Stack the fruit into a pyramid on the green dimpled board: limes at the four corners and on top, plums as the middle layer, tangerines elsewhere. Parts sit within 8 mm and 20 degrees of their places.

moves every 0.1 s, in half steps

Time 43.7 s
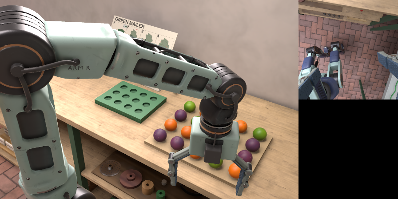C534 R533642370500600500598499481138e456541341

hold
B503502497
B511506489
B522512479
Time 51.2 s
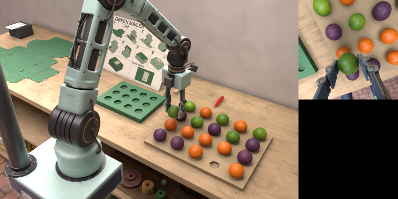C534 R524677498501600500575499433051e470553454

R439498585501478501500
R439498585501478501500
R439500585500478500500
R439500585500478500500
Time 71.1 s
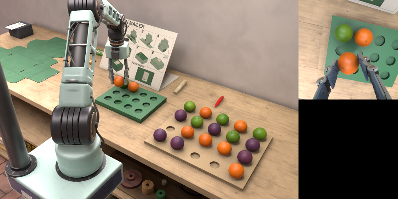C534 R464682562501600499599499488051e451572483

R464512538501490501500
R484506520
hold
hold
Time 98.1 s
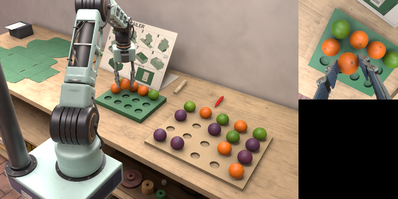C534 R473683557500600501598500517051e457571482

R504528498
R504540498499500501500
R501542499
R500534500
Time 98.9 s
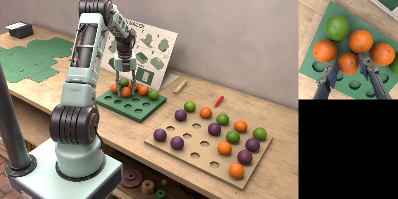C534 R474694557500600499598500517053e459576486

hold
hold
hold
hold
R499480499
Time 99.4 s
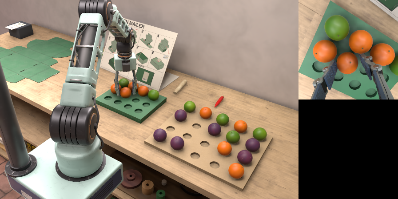C534 R474694557500600499598500517062e458576486

R503456497
R515436490501502501500
R532434478500506500500e502464466
R554446463500512500500e509464464
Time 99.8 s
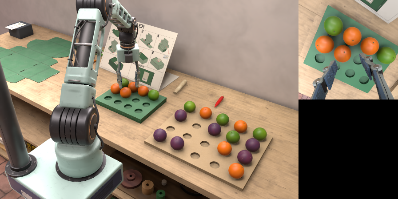C534 R479680554500600500599500514062e459569480

R569466450500518500505
R585482442500526500500
R585494440499532501500
R585500440497532500500
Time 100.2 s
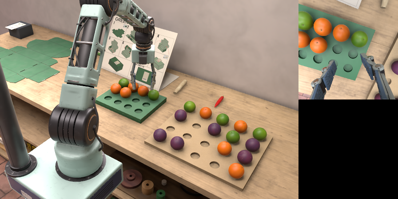C534 R497677540499600500600501493067e464563473

R586502441499532499500
R583500441500532500500
R585500440500532500500
R587502439499532499500
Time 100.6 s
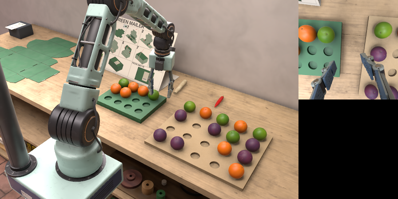C534 R516677527499600500595501469067e471561468

R585502440499532499500
R585502440500532500500
R585500442500532500500
R587500439499532499500
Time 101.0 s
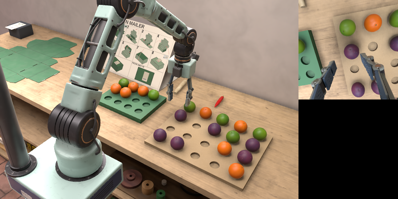C534 R535677514499600500585501447067e478561464

R585502440499532499500
R583502441500532500500e532512495
R586502441501532499500e535516495
R583502441501532499500e538518492
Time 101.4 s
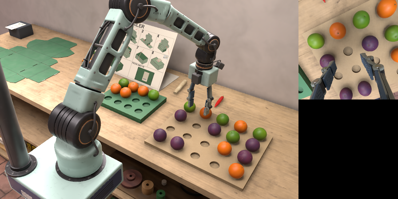C534 R553678501499600500569501428067e486564463

R585504440499532499500
R583508441499530499500
R582514442500530500500
R582522442500528500500
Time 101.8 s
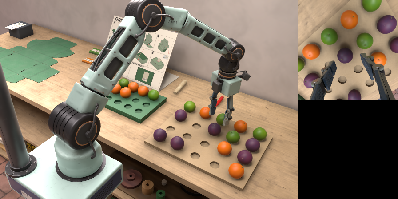C534 R572680487499600500550501413067e497570461

R575526447500522497500
R558526459500514497500
R542522470501508499500
R521514487
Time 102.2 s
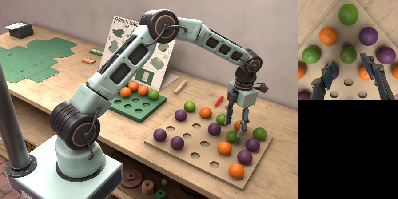C534 R583685479499600501541501409067e506577459

R506504497
R499498501499500499500
hold
hold
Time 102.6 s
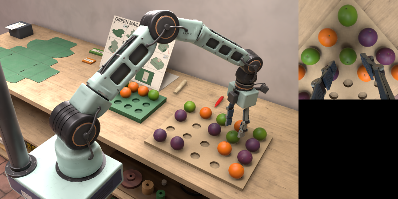C534 R583685479500600500541500409067e507578459

R500516500
R501530501
R501540501
R501540501500498500500
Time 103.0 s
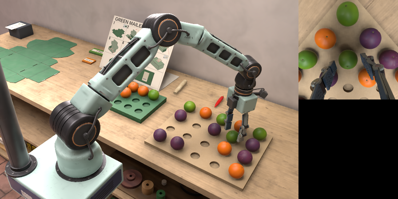C534 R584692479500600500541500409067e508580460

R499534501
R499524501500500500493
R500512500
R500506500
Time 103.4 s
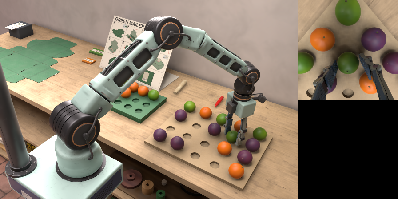C534 R584697479500600500542500409060e510583460

hold
hold
R500500500500500500488
hold
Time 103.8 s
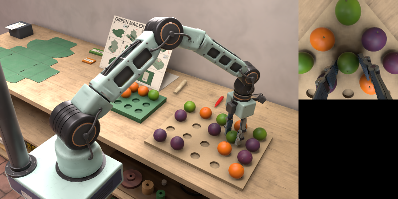C534 R584697479500600500542500409053e510583461

hold
hold
hold
hold
R500478500
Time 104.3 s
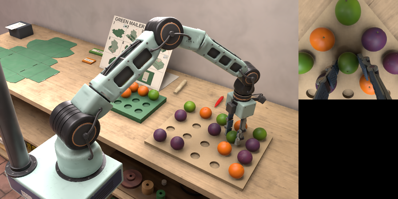C534 R584697479500600500542500409051e510583461

R499452501
R487426507500498500500
R472418515500496500500
R448430528500490500500
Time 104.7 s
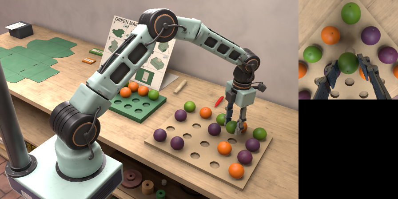C534 R581683481500600500543500410051e504575459

R425450542500484500500
R412474549499478501500
R407488552499476501500e441464513
R407496552499476501500e442470512
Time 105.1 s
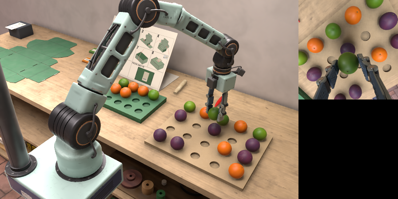C534 R562676491500600500556500417051e491565460

R404498552500474500500e448474506
R404500552501474501500e451476503
R405500554501474501500
R408500551499476501500
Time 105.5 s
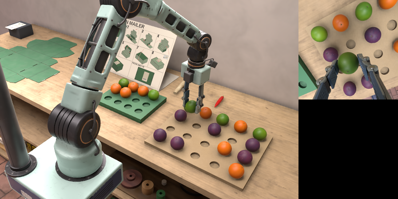C534 R541676503500600501571500430051e479559461

R405500554499476501500
R404498555500474500500
R405498551500474500500
R404498552501474501500
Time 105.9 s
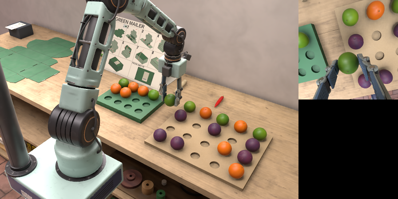C534 R520676515501600500584499445051e470557462

R407500552500474503500
R408500554500476503500
R405500554500474500500
R404500552500474500500
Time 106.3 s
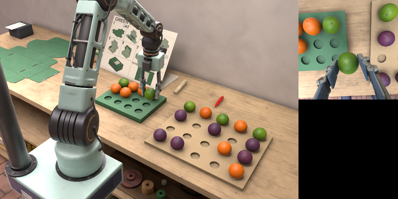C534 R500676527500600500593500463051e463556464

R405500551501476501500
R408500551501476501500
R405500554501474501500
R405506554501474501500
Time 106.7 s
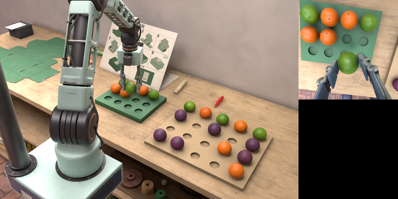C534 R478676538500600500598500481051e456558468

R408510551500476500500
R409518549500478500500e463526534
R415522549501482501500
R433524539501490501500
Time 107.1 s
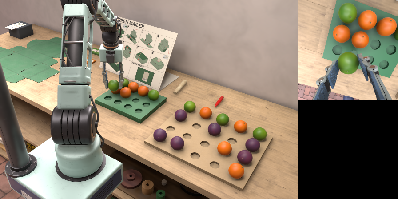C534 R459679549500600500600500498051e449564475

R454520525501496501500
R476510513501498501500
hold
R500500500
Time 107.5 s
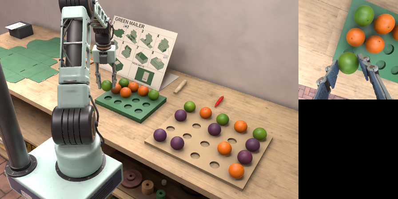C534 R452682553500600500600500500051e446567478

hold
hold
hold
R503514500
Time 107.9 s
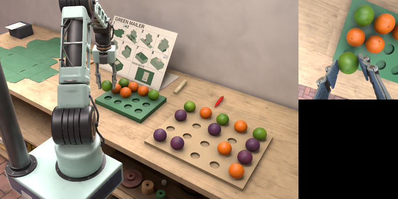C534 R452683553499600500600501500051e446567478

R503530503500500497500
R503542503
R501542501
R500534500
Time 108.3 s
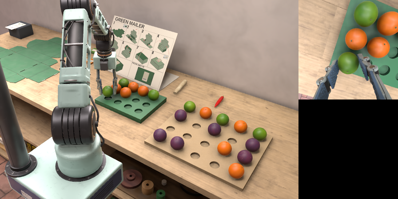C534 R453691553501600500600499500051e446570482

R500526500
R500514500
R501506499500500500511
hold
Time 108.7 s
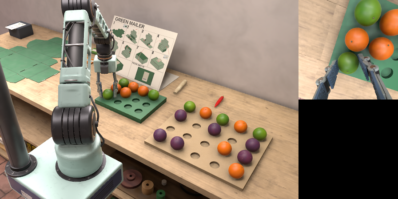C534 R453694553501600500600499500057e446572483

R500500500
hold
hold
hold
R500478500
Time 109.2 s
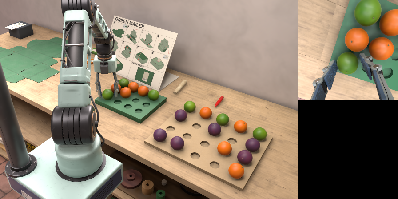C534 R453694553501600500600499500062e446572483

R503456497
R514436485
R529432472500504500500
R550444456500508500500
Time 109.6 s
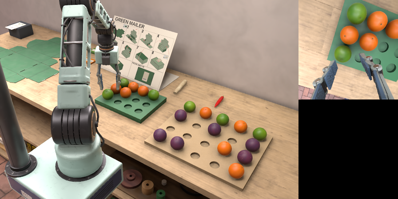C534 R457680549501600501600499498062e448565476

R566464439499512501505
R573482429499516501500
R577494427499520499500
R574500430499522499500
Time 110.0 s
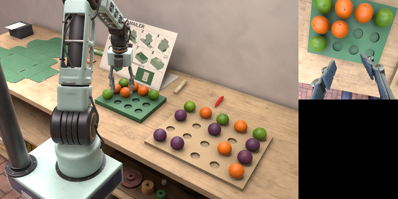C534 R474677534501600500599499485067e453556466

R576500428499522501500
R576500428499522501500
R576500428499522499500
R576500428499522499500
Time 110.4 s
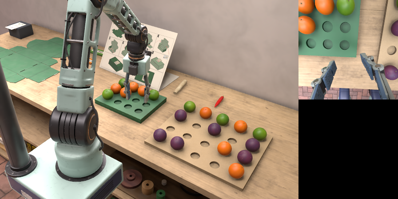C534 R490677518500600500595500469067e459552457

R577500427499522499500
R577500427499522499500
R577500427500522500500e516494480
R576500428500522500500
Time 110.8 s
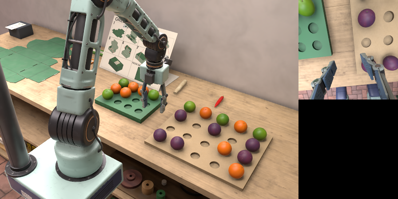C534 R507677501500600501588501453067e463550451

R574502430499522499500
R578502426497524500500
R577500427497522500500
R577500427499522499500
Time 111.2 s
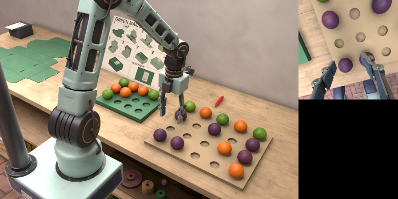C534 R524677485500600500579500439067e469549448

R576500428500522500500
R576500428500522500500
R577500427499522499500
R577500427499522499500
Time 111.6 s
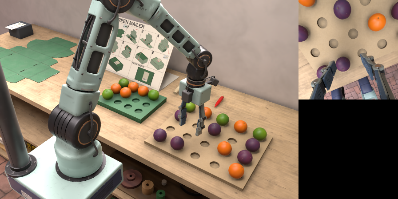C534 R541677469499600500567500426067e477551446

R576502428499522499500
R579502428500522497500
R576504428501522499500
R576508428500522500500
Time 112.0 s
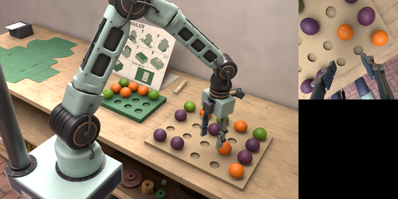C534 R558678453500600500554501416067e487555444

R577512427499522499500
R573520431499518499500
R566526436500514500500
R552526450501508499500e545532496
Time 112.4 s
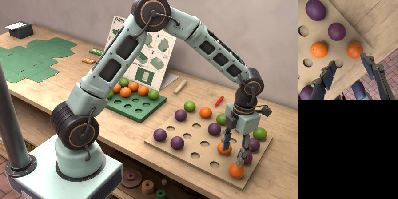C534 R573683438499600500542501409067e500562442

R539522465500504497500e531524499
R518512484
hold
hold
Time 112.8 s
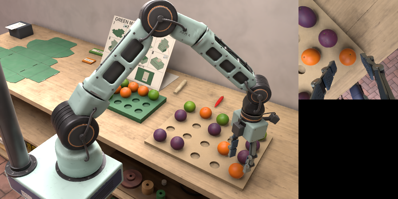C534 R577685435500600500542500409067e505566442

hold
hold
hold
R500516500
R499532501
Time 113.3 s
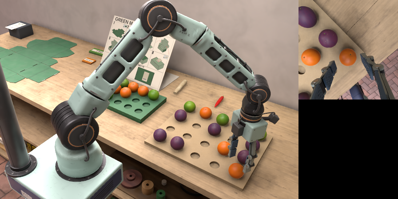C534 R577686435500600500542500409067e505566442

R499544501
R499544501
R497538500
R500526500500500500493
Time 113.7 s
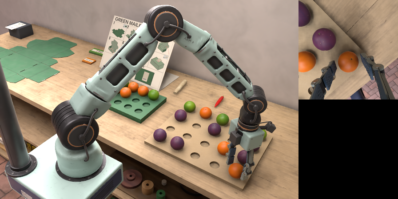C534 R576695435500600500542500409067e509570443

R500514500
R500506500
R500502500
hold
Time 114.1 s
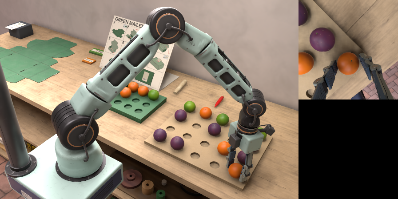C534 R576697435500600500542500409060e510571443

hold
R500500500500500500488
hold
hold
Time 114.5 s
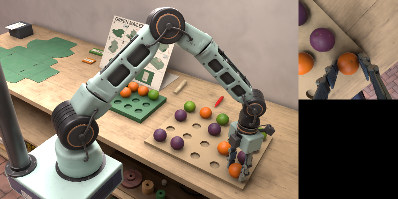C534 R576697435500600500542500409052e510571443

hold
hold
hold
R500476500
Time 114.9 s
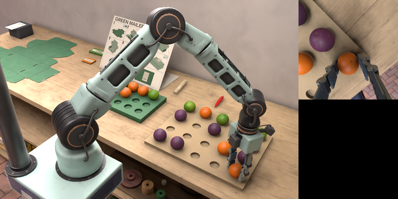C534 R576697435499600500542500409051e510571443

R497450503
R485430516500498500500
R468426531500496500500
R446440551500488500500
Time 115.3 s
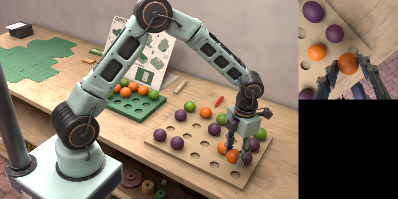C534 R572682440500600500544500410051e501563443

R430464566500482500500
R423484576499476501500
R422494577499472501500
R422498577500470500500
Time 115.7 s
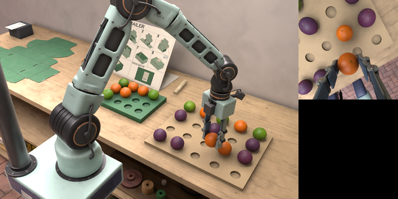C534 R555679457501600500560499420051e488555445

R423498576500472500500
R422500577500472503500
R422500577500470503500
R422500577501470501500
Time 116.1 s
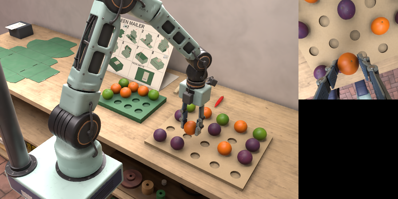C534 R537679474500600500577499436051e478551446

R420500579501470501500
R420500576500472500500e462496517
R422500577500472500500
R422500577501470501500
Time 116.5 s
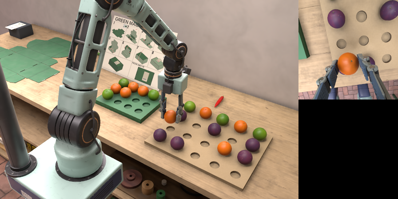C534 R520679491501600500589499455051e470550449

R422500577501470501500
R423498576501472501500
R423498576501472501500
R420500579500470500500
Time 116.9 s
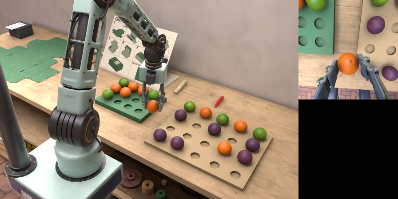C534 R502679508501600500597499476051e464551453

R420502576500470500500
R423500576501472501500
R423500576501472501500
R422504577501470501500
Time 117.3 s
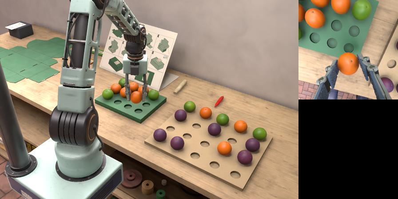C534 R485679525501600500600499498051e460554461

R422506577501472501500
R424508574500476500500
R427512571500480500500e472530545
R439514558501488501500
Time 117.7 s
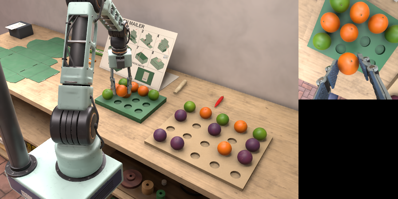C534 R468681541501600499599500515051e454560470

R459512541501494501500
R481506520
hold
hold
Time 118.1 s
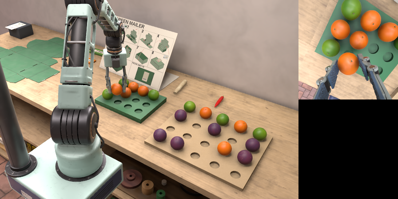C534 R464683545500600500599500517051e452563474

hold
R501514499501498501500
R501530499
R501540499
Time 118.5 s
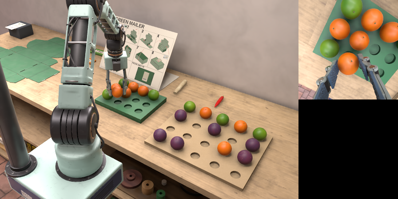C534 R465687545500600500598500518051e453564475

R500542497
R500534497
R500524500
R500512500
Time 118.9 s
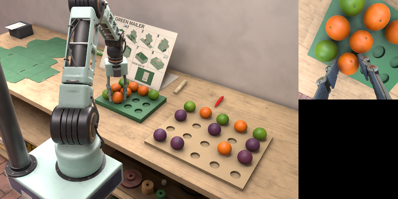C534 R465694545500600500598500518051e453567478

R500506500500500500511
R500502500
hold
hold
